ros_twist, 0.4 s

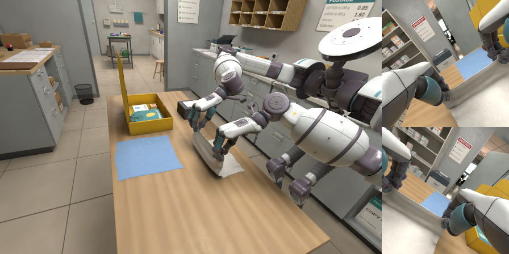R 852 -78 108, 25 1 -97, 97 3 25, 0, tips 23 54 151, 28 69 155, 6 61 151. L 851 118 106, 26 -1 -97, -97 2 -26, 0, tips 23 -54 153, 31 -67 156, 6 -60 153. Base. Camera 1177 534 525, -37 -77 -52, -92 39 7

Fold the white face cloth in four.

right_twist: {linear: {x: -0.088, y: 0.003, z: -0.014}, angular: {x: 0.03, y: -0.29, z: 0.00}}
right_gripper: {position: 0.000}
right_thumb: {thumb_x: 0.000, thumb_y: 0.000, thumb_z: 0.000}
right_index: {index_x: 0.000, index_y: 0.000, index_z: 0.000}
right_middle: {middle_x: 0.000, middle_y: 0.000, middle_z: 0.000}
left_twist: {linear: {x: -0.085, y: 0.001, z: -0.012}, angular: {x: 0.01, y: -0.28, z: 0.00}}
left_gripper: {position: 0.000}
left_thumb: {thumb_x: 0.000, thumb_y: 0.000, thumb_z: 0.000}
left_index: {index_x: 0.000, index_y: 0.000, index_z: 0.000}
left_middle: {middle_x: 0.000, middle_y: 0.000, middle_z: 0.000}
cmd_vel: {linear: {x: 0.000, y: 0.000}, angular: {z: 0.000}}
